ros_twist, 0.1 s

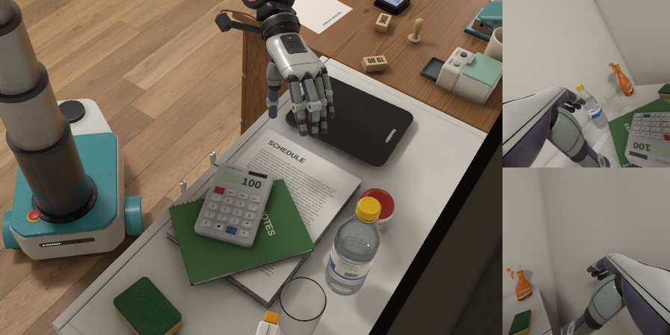R 554 -19 285, 38 66 -65, 92 -20 34, 93, tips 15 -10 122, 21 103 119, 4 105 123, -13 105 119, -28 101 98. L 452 549 173, 50 -4 -87, -84 -29 -47, 93, tips 15 10 122, 21 -103 119, 4 -105 123, -13 -106 119, -28 -102 98. Camera 1038 377 821, -61 12 -79, 15 99 3

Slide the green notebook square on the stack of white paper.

right_twist: {linear: {x: 0.000, y: 0.000, z: 0.000}, angular: {x: 0.00, y: 0.00, z: 0.00}}
right_gripper: {position: 0.093}
right_thumb: {thumb_x: 0.000, thumb_y: 0.000, thumb_z: 0.000}
right_index: {index_x: 0.000, index_y: 0.000, index_z: 0.000}
right_middle: {middle_x: 0.000, middle_y: 0.000, middle_z: 0.000}
right_ring: {ring_x: 0.000, ring_y: 0.000, ring_z: 0.000}
right_little: {little_x: 0.000, little_y: 0.000, little_z: 0.000}
left_twist: {linear: {x: 0.119, y: 0.033, z: -0.083}, angular: {x: 0.59, y: 0.19, z: -0.07}}
left_gripper: {position: 0.093}
left_thumb: {thumb_x: 0.000, thumb_y: 0.000, thumb_z: 0.000}
left_index: {index_x: 0.000, index_y: 0.000, index_z: 0.000}
left_middle: {middle_x: 0.000, middle_y: 0.000, middle_z: 0.000}
left_ring: {ring_x: 0.000, ring_y: 0.000, ring_z: 0.000}
left_little: {little_x: 0.000, little_y: 0.000, little_z: 0.000}
